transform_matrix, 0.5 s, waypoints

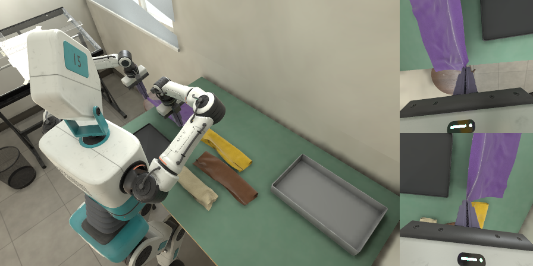R 449 -16 117, 16 -4 -99, 96 -21 16, 3. L 514 268 118, 16 -4 -99, -96 21 -16, 2. Base. Camera -154 -631 1025, 50 41 -76, 56 -82 -7
right matrix: 0.216 0.963 0.158 0.449 0.976 -0.213 -0.036 -0.016 -0.001 0.162 -0.987 0.117; gripper: 0.003
left matrix: -0.217 -0.964 0.156 0.514 -0.976 0.214 -0.036 0.268 0.002 -0.160 -0.987 0.118; gripper: 0.002
base: 0.000 0.000 0.000

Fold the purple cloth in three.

right matrix: 0.216 0.975 0.058 0.408 0.976 -0.215 -0.012 -0.007 0.001 0.059 -0.998 0.089
left matrix: -0.217 -0.974 0.060 0.472 -0.976 0.216 -0.014 0.276 0.001 -0.061 -0.998 0.090; gripper: 0.003
